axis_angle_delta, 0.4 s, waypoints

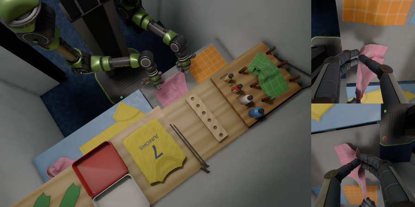R 364 92 120, 8 0 -100, -100 4 -8, 0, tips 0 -14 143, 12 -1 145, -12 2 144. L 386 284 115, 7 0 -100, 100 -5 7, 0, tips 0 -2 143, 12 -17 146, -12 -17 146. Base. Camera 664 -109 1376, -16 10 -98, 57 82 0

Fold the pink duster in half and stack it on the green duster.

right position: 0.0 0.0 1.1; rotation: 0.02 0.77 -0.63 3.3; thumb: 0.0 1.1 -0.4; index: 0.0 -1.0 -0.5; middle: 0.0 -0.6 -0.3
left position: -0.3 0.1 1.6; rotation: -0.11 0.99 -0.01 2.1; thumb: 0.0 -1.1 -0.6; index: 0.0 1.2 -0.4; middle: 0.0 0.9 -0.3
base: 0.0 0.0 0.0
